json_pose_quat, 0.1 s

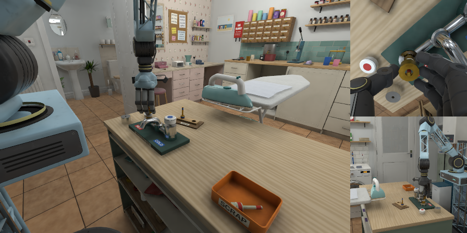R 513 202 106, 0 0 -100, -70 -72 0, 35, tips 0 -30 176, 30 22 177, 0 29 179, -30 23 177. Camera 129 -455 386, 59 70 -40, 76 -65 -1
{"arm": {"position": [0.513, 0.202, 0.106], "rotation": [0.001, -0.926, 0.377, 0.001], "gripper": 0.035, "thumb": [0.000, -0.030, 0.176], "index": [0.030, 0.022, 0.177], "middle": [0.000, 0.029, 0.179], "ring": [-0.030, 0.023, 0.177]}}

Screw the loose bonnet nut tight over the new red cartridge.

{"arm": {"position": [0.512, 0.202, 0.099], "rotation": [0.001, -0.926, 0.378, 0.000], "gripper": 0.020, "thumb": [0.000, -0.020, 0.174], "index": [0.030, 0.021, 0.177], "middle": [0.000, 0.019, 0.176], "ring": [-0.030, 0.021, 0.177]}}
